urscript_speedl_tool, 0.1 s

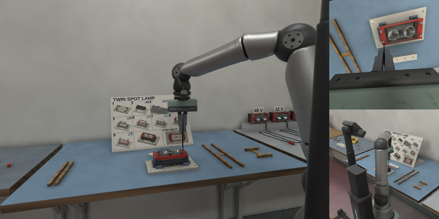R 67 175 738, 0 100 0, -100 0 -8, 4. Base. Camera 318, 0 13 99, 100 3 0

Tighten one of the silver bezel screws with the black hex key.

speedl(in_tool([0.001, 0.005, 0.021, 0.01, 0.00, -0.34]), a=5)
rq_move(255)
set_base([0.000, 0.000, 0.00])
